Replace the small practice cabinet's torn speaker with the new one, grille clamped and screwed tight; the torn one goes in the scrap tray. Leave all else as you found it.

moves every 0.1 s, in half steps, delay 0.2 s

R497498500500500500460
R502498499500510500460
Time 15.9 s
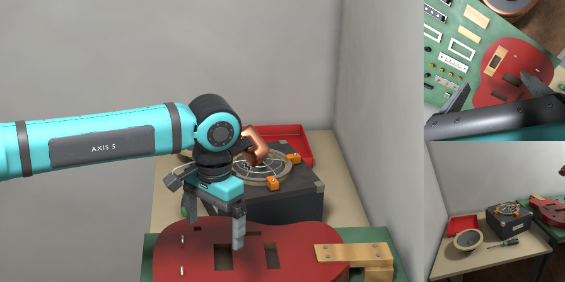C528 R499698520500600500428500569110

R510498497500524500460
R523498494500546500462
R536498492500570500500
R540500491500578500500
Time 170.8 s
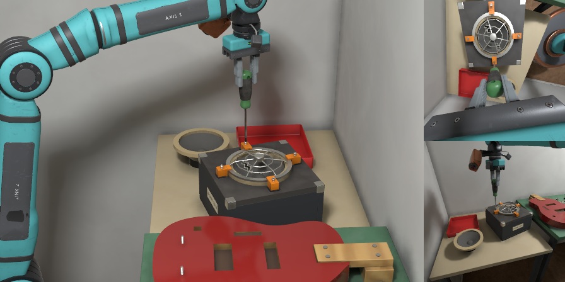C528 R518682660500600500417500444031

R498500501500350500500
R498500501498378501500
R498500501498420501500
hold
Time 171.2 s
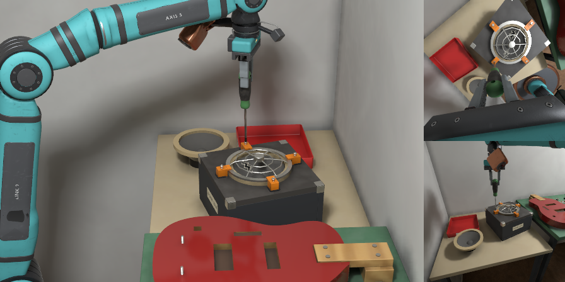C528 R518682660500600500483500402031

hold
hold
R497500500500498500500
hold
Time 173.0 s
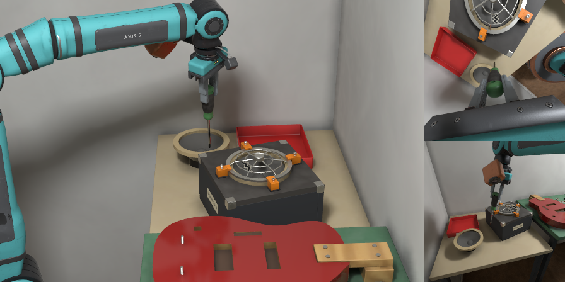C528 R491696666499598521438516424031

R402612528528602539500
R421610524523584535500
R445602510515560524500
R468590493503536515500
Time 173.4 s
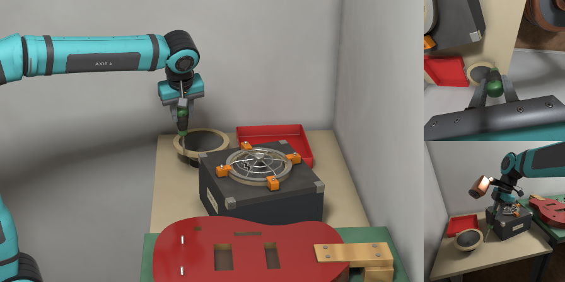C528 R474713671498593537404508475031

R483578470493518507500
R496570449484508502500
R498566432477502499500
R500574421470500499500
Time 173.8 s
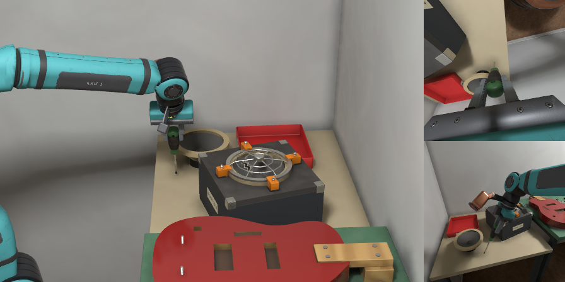C528 R469728669498592540400500496031

R501582423463500500500
R501584426463500500500
R500586431462500498500
R502590437464498498500
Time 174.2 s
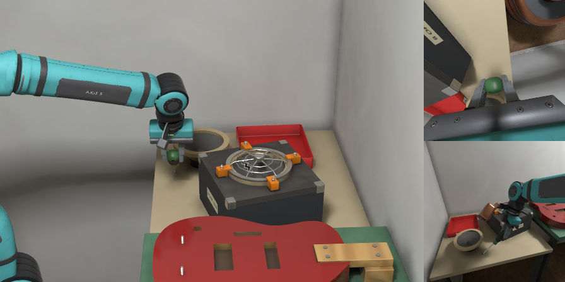C528 R469739658499596527400500497032

R502592447466498497500
R501592457470498499500
R498582467474500499500
R498572477
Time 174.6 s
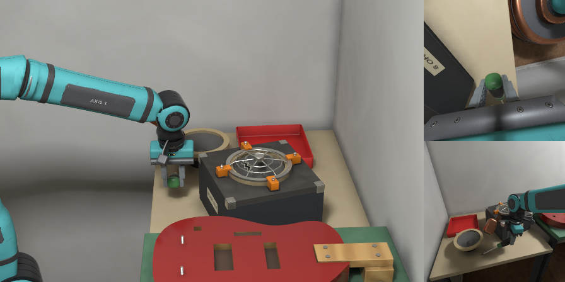C528 R470753649499599510400500497032

R498554484487500499500
R499536488
R500520493
hold
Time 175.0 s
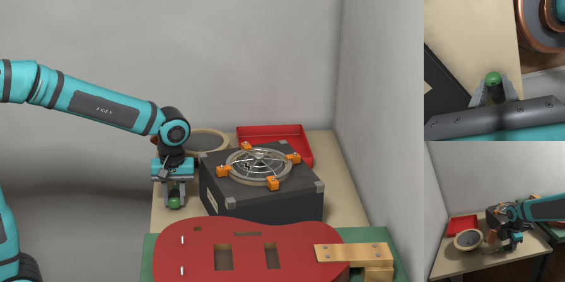C528 R470764645500600502400500497032

hold
R499498498500500500500
hold
hold
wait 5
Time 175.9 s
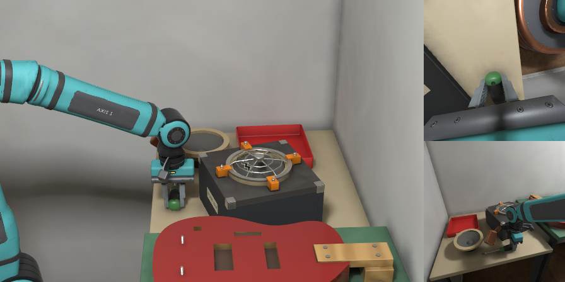C528 R470764645500600501400500497031

hold
R497498500500500500513
hold
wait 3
R500496497497500500500
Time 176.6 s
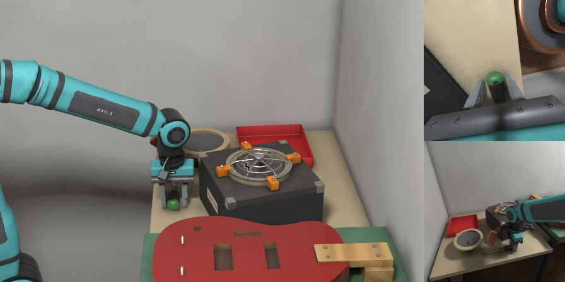C528 R470764645500600501400500497044

R499486496497504500500
R496462498497514500500
R492432503498534501500
R485400510500562500500
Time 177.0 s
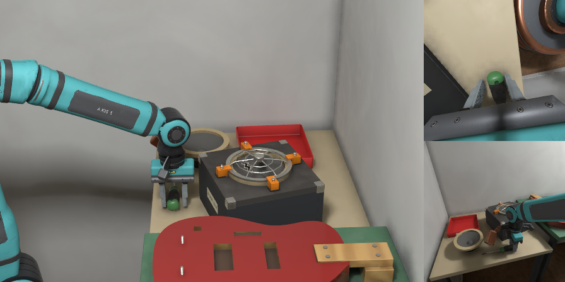C528 R470763645500600500400500498044

R482378516500590500500
R480368520500614500500
R486366522500628500500
R510374527500638500500
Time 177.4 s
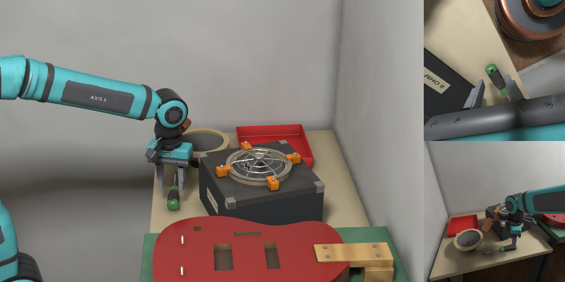C528 R468748647500600500405500531044

R538386532500642500500
R574404538500646500500
R602420540500646500500
R622432540500648500500
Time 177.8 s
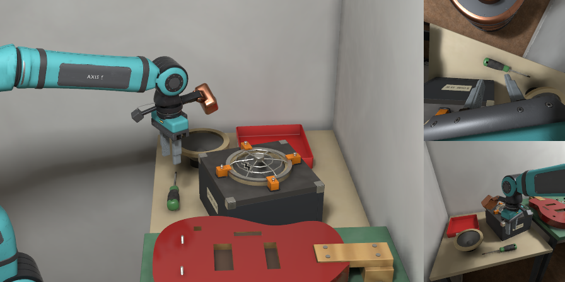C528 R470729651500600500451500587044

R634442539500648500500
R639452533500648500500
R643464525497644500500
R639478519497636500500
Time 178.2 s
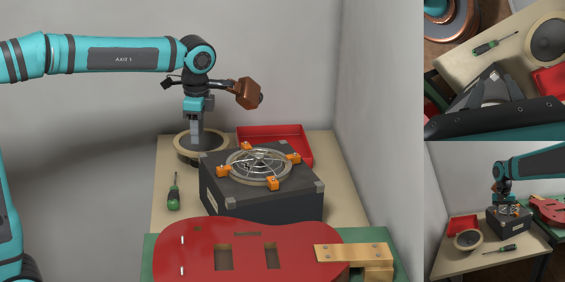C528 R489718657500600501528499596044

R629490511497624500500
R602496505500598500500
R573498502500570500500
R540498501500540500500
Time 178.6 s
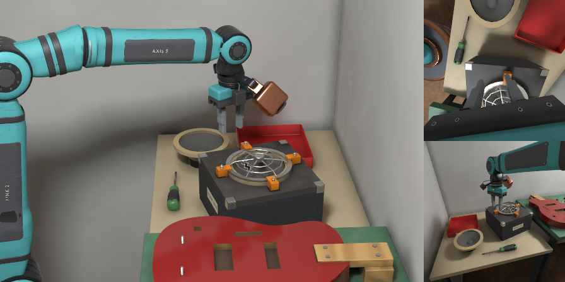C528 R510715660500600500585500552044

hold
hold
hold
hold
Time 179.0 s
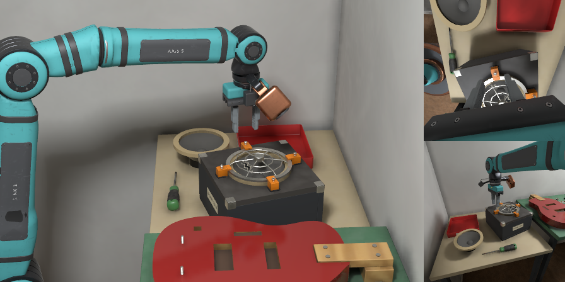C528 R517715660499600500595501531044

R498498501499500498486
R498506501
R497518500
R497534500
R497546500502500499500
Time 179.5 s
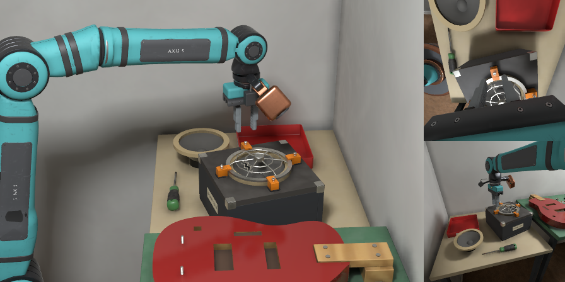C528 R518715661500600500595500531030

R498550501
R497546500
R497536500
R497524500
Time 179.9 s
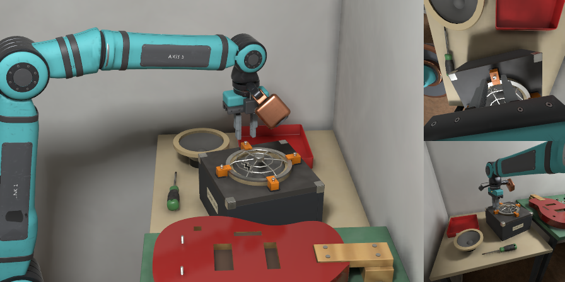C528 R518722661500600500595500531030

hold
hold
hold
hold
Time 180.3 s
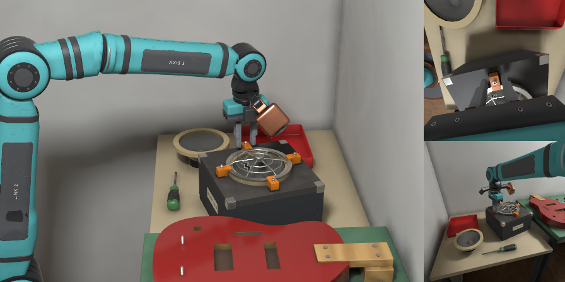C528 R518727661500600500595500531030

R499498498500500500470
hold
R500494500
R498490501
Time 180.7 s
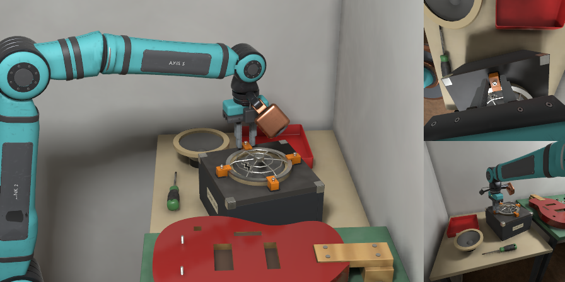C528 R518727661500600500595500531020

R498490501500494500500
R497492500500484500500
R497494500500454500500
R497496500500420500500
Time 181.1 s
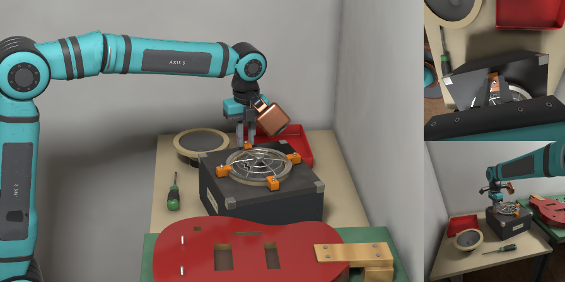C528 R518726661500600500595500532019

R497496500500386500500
R498496501500366500500
R498496501500354500500
R498496501502350499500
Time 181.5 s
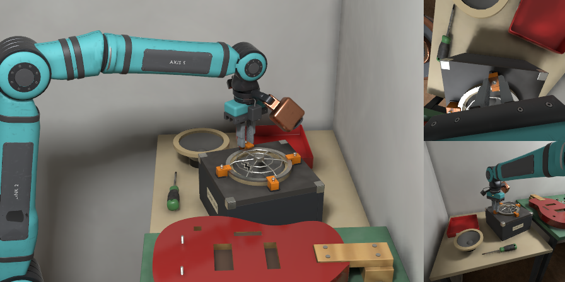C528 R518726661500600500573500569019

R497496500502358499500
R497496500502372499500
R497498500502406499500
R497498500500444500500
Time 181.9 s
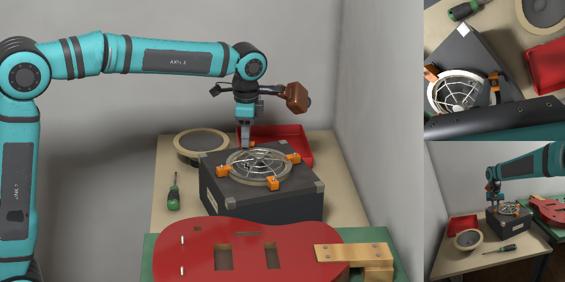C528 R518726661500600500502500600019

R497498500500474500500
hold
hold
hold
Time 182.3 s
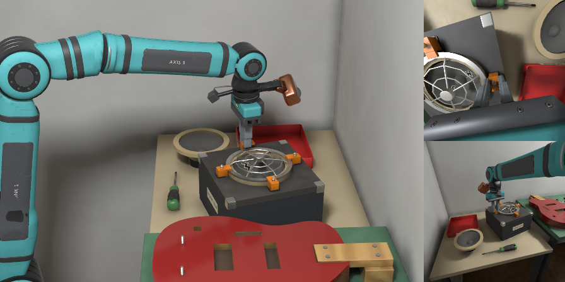C528 R518726661500600500470500595019

hold
R498498501500500500511
hold
hold
hold
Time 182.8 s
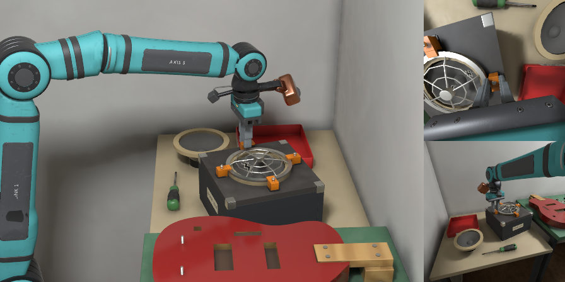C528 R518726661500600500469500595031

R497494500
R497488500
R500478493500504500500
R503466480500518500500
R511458457500540500500
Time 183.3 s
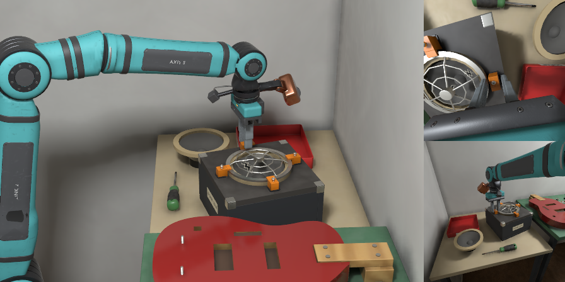C528 R518726661500600500469500595030

R522456425500572500500
R532462393500600500500
R540472368500624500500
R546484351499640498500
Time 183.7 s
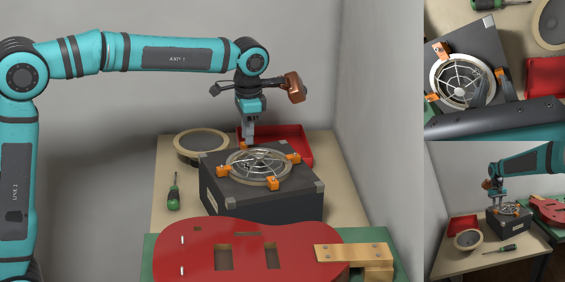C528 R519721656500600500486500599030

R549496345499646498500
R546510349497642500500
R540524368497626500500
R532534393498602501500
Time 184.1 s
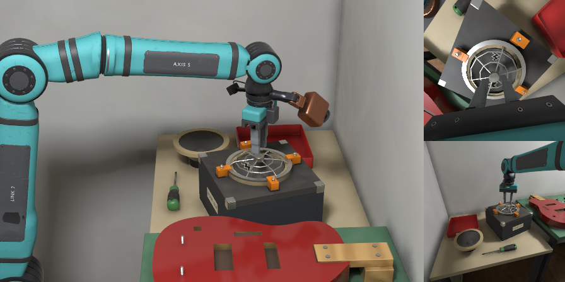C528 R526717634500600501554499584030

R520540429497568500500
R511540457497540500500
R503532480
R500522493
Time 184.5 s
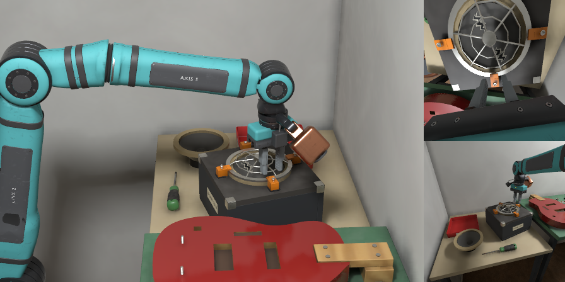C528 R532722616500600501592500539030

R498510497500502500500
R497504500
hold
hold
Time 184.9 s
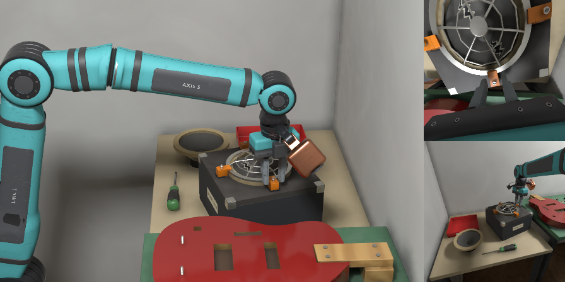C528 R533727613500600500595500531030

hold
R497498500500500500470
hold
hold
hold
